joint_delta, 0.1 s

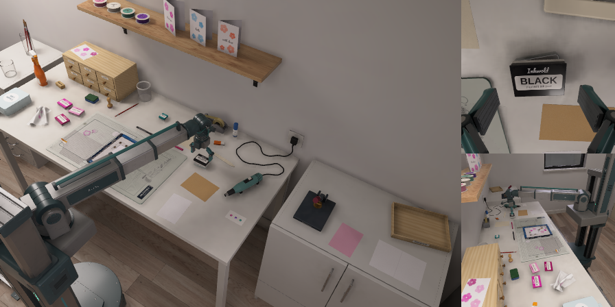R joints 19 92 147 149 0 -92 -19, 764 -248 819, 0 0 -100, 0 -100 0, 96. Torso joints 528. Base. Camera -398 -1046 2303, 61 33 -72, 53 -85 6

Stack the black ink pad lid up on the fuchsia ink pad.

R500478501501500523500500
